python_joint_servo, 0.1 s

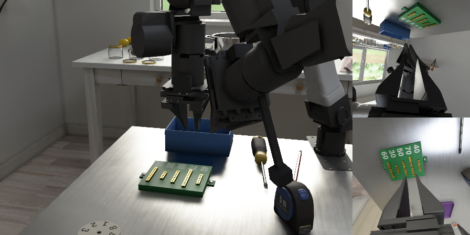R joints 34 24 76 79 90 -48, 369 -129 118, 1 0 -100, -99 14 -1, 19. L joints 43 -14 126 9 71 -13, 314 4 162, 37 -78 -50, 91 42 2, 24. Camera 320 600 375, 10 -94 -32, -99 -11 0
right.servo_j([0.598, 0.417, 1.329, 1.386, 1.574, -0.834])
right.gripper.move(0.019)
left.servo_j([0.744, -0.241, 2.205, 0.157, 1.242, -0.220])
left.gripper.move(0.024)

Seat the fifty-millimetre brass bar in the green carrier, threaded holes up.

right.servo_j([0.598, 0.410, 1.329, 1.393, 1.574, -0.834])
